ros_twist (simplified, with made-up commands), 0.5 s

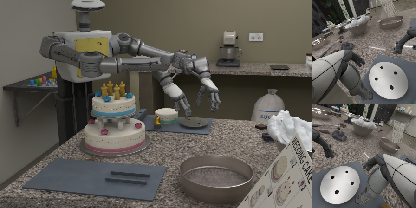R 727 116 85, 6 27 -96, 95 -32 -3, 89, tips 10 -2 134, 26 103 135, 7 104 135, -11 44 71. L 752 256 86, -4 -28 -96, -100 5 3, 89, tips 10 2 134, 26 -104 135, 7 -103 135, -11 -44 71. Base. Camera 1792 -1016 547, -72 65 -26, 67 74 -1

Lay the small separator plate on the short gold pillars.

right_twist: {linear: {x: 0.000, y: -0.002, z: -0.032}, angular: {x: 0.00, y: 0.00, z: 0.00}}
right_gripper: {position: 0.089}
right_thumb: {thumb_x: 0.000, thumb_y: 0.000, thumb_z: 0.000}
right_index: {index_x: 0.000, index_y: 0.000, index_z: 0.000}
right_middle: {middle_x: 0.000, middle_y: 0.000, middle_z: 0.000}
right_ring: {ring_x: 0.000, ring_y: 0.000, ring_z: 0.000}
left_twist: {linear: {x: 0.000, y: -0.004, z: -0.033}, angular: {x: 0.00, y: 0.00, z: 0.00}}
left_gripper: {position: 0.089}
left_thumb: {thumb_x: 0.000, thumb_y: 0.000, thumb_z: 0.000}
left_index: {index_x: 0.000, index_y: 0.000, index_z: 0.000}
left_middle: {middle_x: 0.000, middle_y: 0.000, middle_z: 0.000}
left_ring: {ring_x: 0.000, ring_y: 0.000, ring_z: 0.000}
cmd_vel: {linear: {x: 0.000, y: 0.000}, angular: {z: 0.000}}
